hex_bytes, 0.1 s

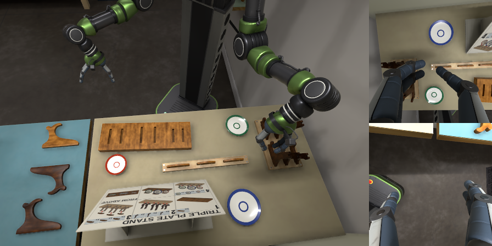R -409 810 655, -18 94 -28, -96 -23 -17, 126, tips 0 -75 146, 12 74 147, -12 74 147. L 324 640 241, 7 95 -32, -100 9 4, 21, tips 0 20 146, 12 -19 146, -12 -19 146. Base. Camera 1759, 3 89 46, 100 -4 0

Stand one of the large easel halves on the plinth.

8008008008008008000008008008008008008008008008007D06D88308397FC7A7D3C800800800800800800800800800800800800
